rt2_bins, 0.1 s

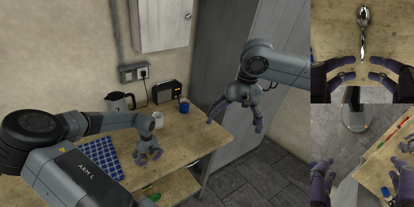R 528 83 338, 0 0 -100, 0 100 0, 151, tips 22 -87 176, 22 87 176, -22 87 176, -22 -87 176. L 476 432 19, 0 0 -100, 71 -70 0, 31, tips 22 25 156, 22 -25 156, -22 -24 156, -22 24 156. Camera 3 223 748, 78 26 -57, 31 -95 -2

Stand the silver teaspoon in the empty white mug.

0 128 128 128 128 128 128 0 128 128 128 128 128 128 128 128 128 128 128 128 128 128 126 128 128 128 203 128 128 128 128 128 128 128 128 128 128 128 128
